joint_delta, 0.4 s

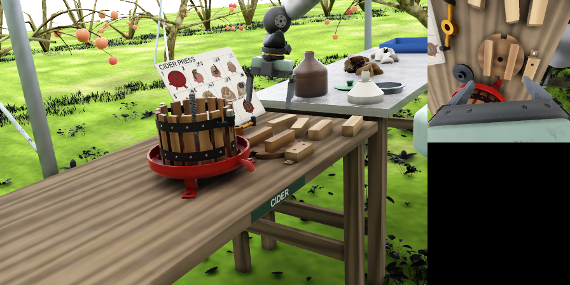R joints 39 55 62 106 121 -48 -54, 570 63 155, 12 13 -98, -97 -21 -14, 110. Torso joints 559. Base. Camera -138 1097 445, 64 -71 -30, -76 -64 -10

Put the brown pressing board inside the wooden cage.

R515566474419561450497500 B500500500
